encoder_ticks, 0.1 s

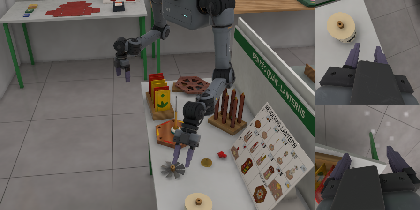R joints -23 17 -15 121 66 -100 -45, 260 -293 132, 0 0 -100, 0 -100 0, 94. L joints 0 11 30 94 -17 -60 21, 500 546 179, 53 30 -79, 49 -87 0, 40. Torso joints 608. Base. Camera 1149 1302 1080, -49 -69 -54, -81 59 -2
1784,2241,1877,3426,2802,911,1533,94,2046,2178,2384,3117,1853,1361,2285,40,608,0,0,2048

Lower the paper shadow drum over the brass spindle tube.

1784,2242,1877,3426,2802,911,1534,94,2087,2218,2396,3018,1884,1385,2286,40,608,0,0,2048
